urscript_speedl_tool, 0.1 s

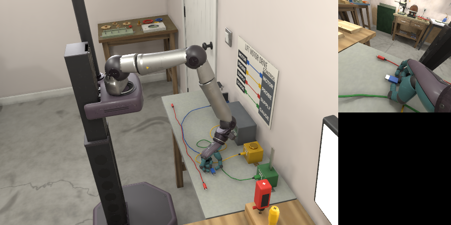R 127 1042 1028, 11 91 -41, -97 0 -25, 14, tips 17 26 107, 17 68 108, 6 43 74, -10 40 66, -21 39 60. Base. Camera 1044, -4 56 83, 100 7 0

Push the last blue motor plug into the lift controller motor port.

speedl(in_tool([0.000, 0.000, 0.000, 0.00, 0.00, 0.00]), a=5)
rq_move(217)
set_thumb([0.000, 0.000, 0.000])
set_index([0.000, 0.000, 0.000])
set_middle([0.000, 0.000, 0.000])
set_ring([0.000, 0.000, 0.000])
set_little([0.000, 0.000, 0.000])
set_base([0.000, 0.000, 0.00])
